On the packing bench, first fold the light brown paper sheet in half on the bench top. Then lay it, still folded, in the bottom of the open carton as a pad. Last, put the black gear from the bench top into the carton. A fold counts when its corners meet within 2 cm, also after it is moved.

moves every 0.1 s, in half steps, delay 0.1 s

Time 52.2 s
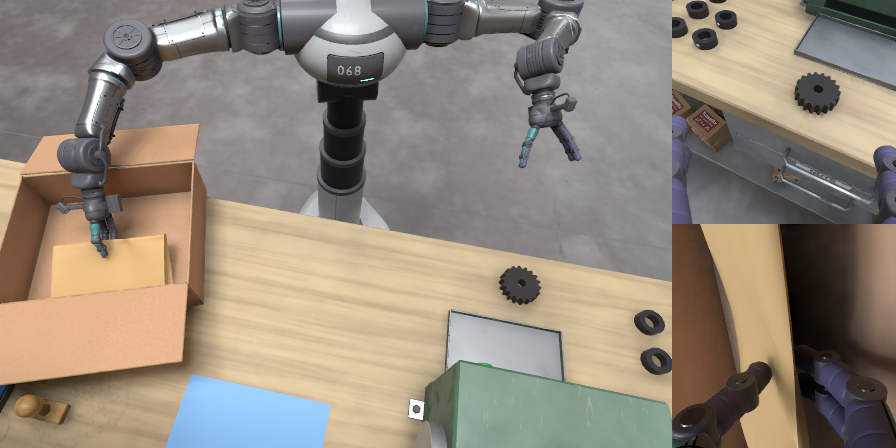C560 R395674341507573432492568573033t500476601i508521601m492521601e407629422 L596642369514558419401500483083t500549596i508450597m492450597e616629452

Ri500521495
Rm500510497
Ri500509496m500509496
R501502503t500499499i500509497m500510496
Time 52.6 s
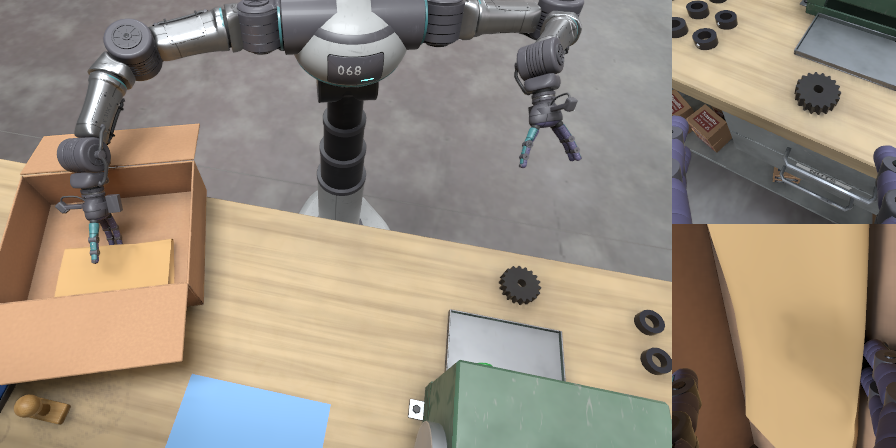C560 R395674341507573432492568573081t500451597i508543599m492543599e407629422 L596642369514558419401500483083t500549596i508450597m492450597e616629452

R500496507i500510496m500511495
R497490512i500510496m500511495
R496486514i500508496
R499484513i500501500m500500501
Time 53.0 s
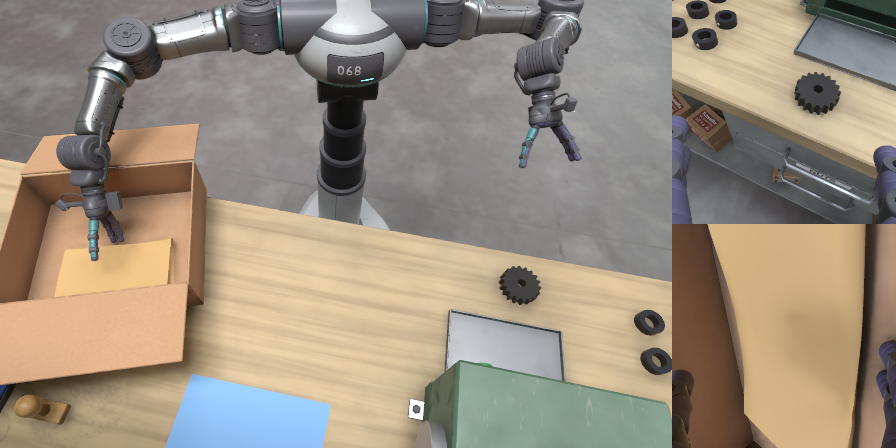C560 R395672343507573432492568573083t500450596i508552595m492553595e406629425 L596642369514558419401500483083t500549596i508450597m492450597e616629452

R501480514i500497502m500496502
R500476516i500496502
R498460515
R497442512
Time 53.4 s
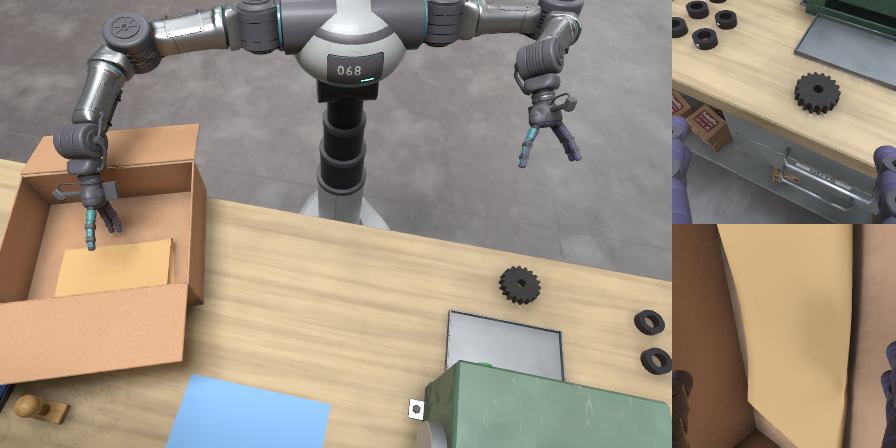C560 R395669345507573432492568573083t500450596i508551596m492550596e405629428 L596642369514558419401500483083t500549596i508450597m492450597e616629452

R498428511i500499500
R499420509
R500418507
R500422504
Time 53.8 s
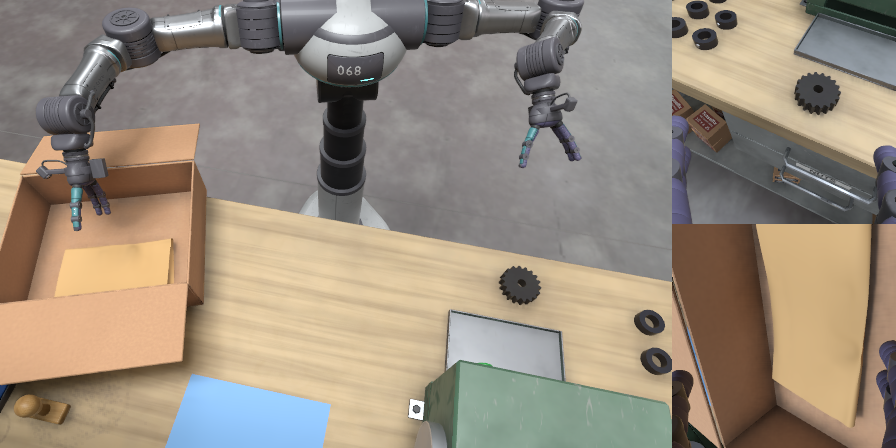C560 R395652348507573432492568573083t500450596i508549597m492549597e405627430 L596642369514558419401500483083t500549596i508450597m492450597e616629452

R500440504
R501460503
R500480500
hold
